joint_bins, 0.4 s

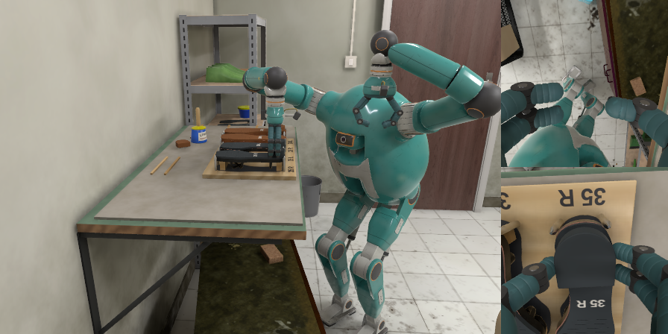R joints 133 43 -79 83 109 -95 23, 516 -8 94, 1 0 -100, 67 74 1, 48, tips 0 -32 145, 12 32 146, -12 33 146. L joints 128 92 -55 116 -54 115 15, 367 273 199, 0 0 -100, 65 -76 0, 35, tips 0 27 130, 12 -26 131, -12 -26 131. Torso joints 372. Base. Camera 1344 944 466, -57 -75 -33, -79 61 -1

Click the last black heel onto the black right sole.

127 128 128 129 127 128 128 66 128 128 128 128 128 128 128 128 128 128 128 128 128 128 128 128 71 128 128 128 128 128 128 128 128 128 128 128 128 128
